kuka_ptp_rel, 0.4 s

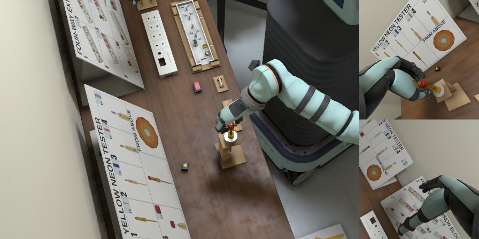R joints 122 74 -87 109 -119 89 -143, 518 -180 1167, 0 0 -100, 100 0 0, 81, tips 13 -10 103, 18 89 104, 3 90 105. L joints 65 60 -44 116 86 -100 86, 524 174 995, -1 0 -100, -99 15 1, 23, tips 13 -21 105, 20 -57 106, 5 -57 105. Torso joints 233. Base. Camera 922 689 2380, -19 -39 -90, -82 56 -7

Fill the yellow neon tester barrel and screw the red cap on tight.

R: PTP_REL {A1 0.11, A2 -0.05, A3 0.01, A4 0.09, A5 -0.04, A6 0.12, A7 0.09}
L: PTP_REL {A1 10.81, A2 -3.42, A3 -12.31, A4 -1.61, A5 8.57, A6 -21.75, A7 43.54}
L: GRIP(22.4)
